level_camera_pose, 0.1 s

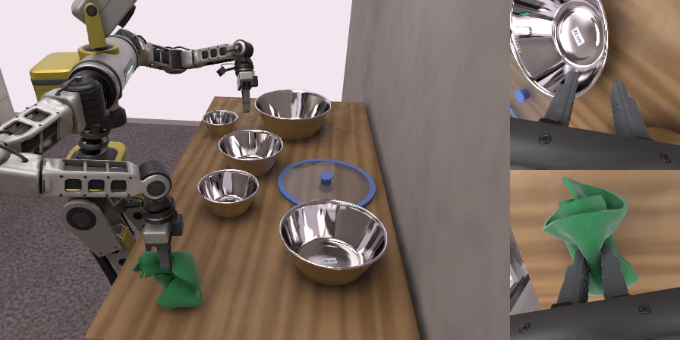R -199 658 706, 0 100 1, -3 -1 100, 14. L -32 608 1415, 6 87 -50, -12 50 86, 35. Base. Camera 767, 0 52 85, 100 0 0
R450665427500600501497499600014 L492652604506587450488550586035 B500500500

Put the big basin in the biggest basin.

R450675427500600501498499600008 L492652604506587451488550586035
